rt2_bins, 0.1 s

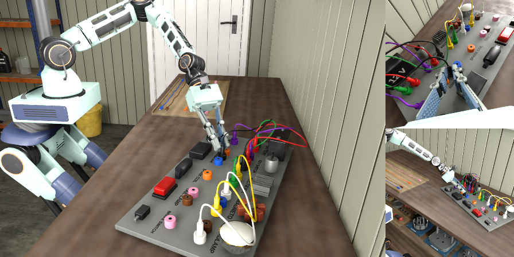R 608 -235 59, 36 -66 -66, -87 -49 2, 16. Base. Camera 600 -1015 446, -8 91 -40, 100 9 0

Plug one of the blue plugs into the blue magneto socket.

0 128 128 129 128 128 128 226 128 128 128
